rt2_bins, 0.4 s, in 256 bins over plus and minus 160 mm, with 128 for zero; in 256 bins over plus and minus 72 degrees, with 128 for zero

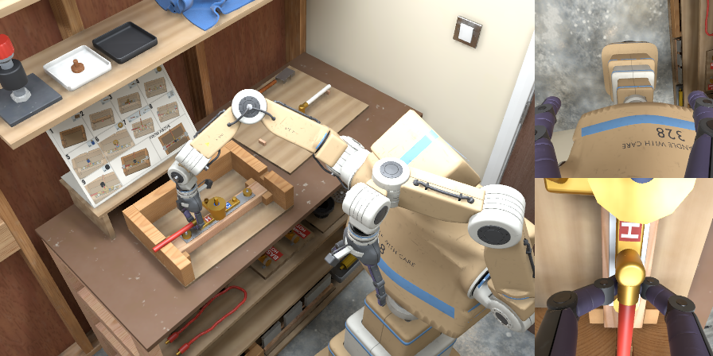R 400 -531 78, 3 4 -100, -13 99 3, 0, tips 0 -4 141, 0 5 142. L 282 41 395, 0 0 -100, 0 -100 0, 126, tips 0 75 146, 0 -74 147. Base. Camera 793 502 1446, -37 -57 -74, -81 58 -4

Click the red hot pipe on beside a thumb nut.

0 127 129 137 128 128 128 255 128 110 140 128 150 147 127 129 129 128 128 128 0 128 128 128 128 128 128 128 128 128
